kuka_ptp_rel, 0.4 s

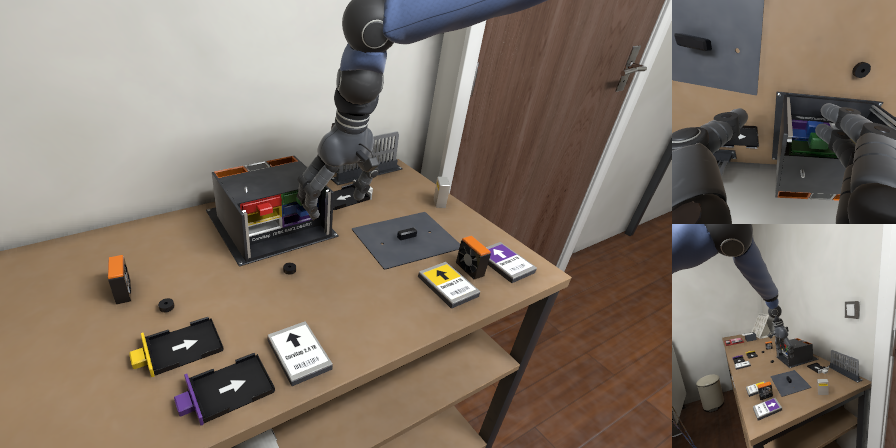R joints 105 29 -118 96 -63 0 65, 864 -150 906, 20 1 -98, -2 100 1, 95, tips 0 -60 176, 15 58 178, -15 56 179. Torso joints 691. Base. Camera 187 274 1388, 70 -44 -56, -51 -86 4

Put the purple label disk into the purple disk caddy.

PTP_REL {A1 2.24, A2 2.73, A3 0.72, A4 8.12, A5 -1.80, A6 -1.51, A7 4.68}
GRIP(150.4)
SET_thumb({thumb_x 0.0, thumb_y -18.4, thumb_z 0.5})
SET_index({index_x 0.0, index_y 18.8, index_z -0.5})
SET_middle({middle_x 0.0, middle_y 17.8, middle_z -0.5})
SET_base({forward 0.4, left 0.0, turn_left 0.02})
